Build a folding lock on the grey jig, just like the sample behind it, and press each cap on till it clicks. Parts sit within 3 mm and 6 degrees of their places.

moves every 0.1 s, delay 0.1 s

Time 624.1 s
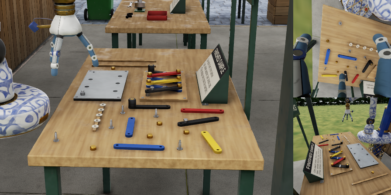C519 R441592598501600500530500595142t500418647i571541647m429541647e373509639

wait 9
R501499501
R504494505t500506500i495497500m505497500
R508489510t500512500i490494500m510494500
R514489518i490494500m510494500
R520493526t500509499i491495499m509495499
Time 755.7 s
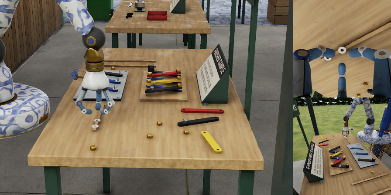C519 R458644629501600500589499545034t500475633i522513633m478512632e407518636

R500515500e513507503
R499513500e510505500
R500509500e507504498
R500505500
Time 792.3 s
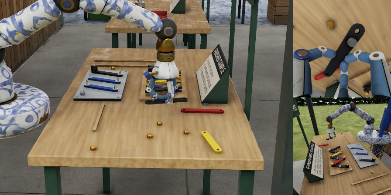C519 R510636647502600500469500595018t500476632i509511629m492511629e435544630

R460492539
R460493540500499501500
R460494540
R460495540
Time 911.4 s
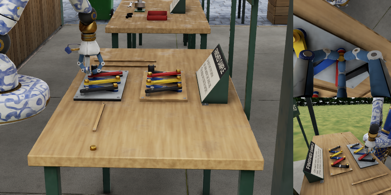C519 R439644743501600501508499600013t500484631i511507632m487507632e405523697

hold
hold
R500508500
R500504500
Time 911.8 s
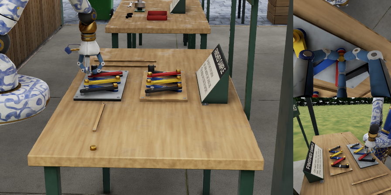C519 R439644743501600501508499600013t500484631i511507632m487507632e405523697

R500500500
R500498500
R500496500
R500495500
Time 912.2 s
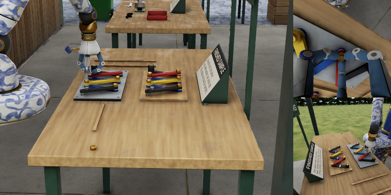C519 R439643743501600501508499600013t500485632i511507632m487507632e404523696

hold
hold
hold
R500502500t500511493i485491488m516491488
R500504500t500499500i499500500m501500500
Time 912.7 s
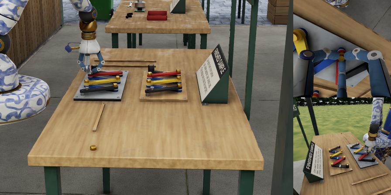C519 R439642743501600501508499600013t500485632i511507632m487507632e405523696

R500503500i501500500m499500500
Rt500498500i502501500m498501500
Rt500498500i502502500m498501500
Rt500497500i503502500m497502500
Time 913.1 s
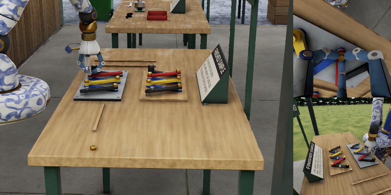C519 R439643743501600501508499600016t500483632i512508633m486508633e405523696

Rt500492500i508505500m494504500
Rt500494500i507504500
hold
Ri503501500
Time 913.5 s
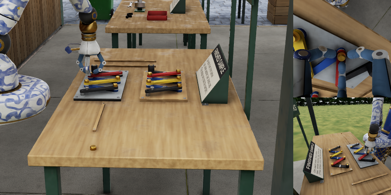C519 R439643743501600501508499600030t500476632i519512633m480511633e405523697

R500498500m499501500
R500490500
R500481497
R501477486499501500500
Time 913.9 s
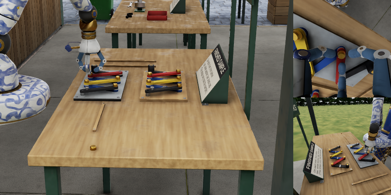C519 R439639743501600501508499600032t500476632i521512633m479512633e403521695

R502478473499502500500
R503483459500503500500
R504487450500503500500
R505490446500503501500
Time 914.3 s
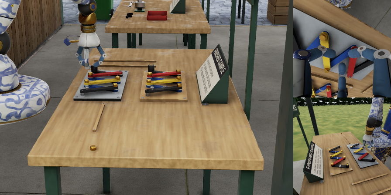C519 R441631727501600501512499599032t500476632i521512633m479512633e395516685

R505493445500504501500
R504495445499504500500
R504495445499504500500
R504496445499504500500
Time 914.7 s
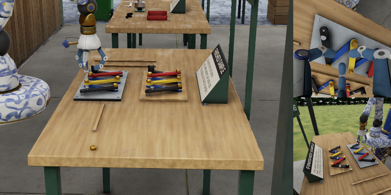C519 R444629703501600501517499599032t500476632i521512633m479512633e388512677

R505497444499504500500
R505498445499504500500
R504499445499505501500
R504499445499505500500
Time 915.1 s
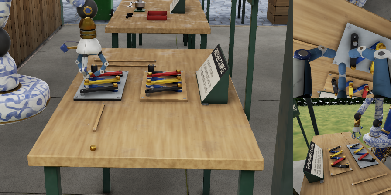C519 R447628679501600501524499597032t500476632i521512633m479512633e386512671

R505499445499504500500
R505500445499504500500
R505501444499505500500
R505501444499505500500
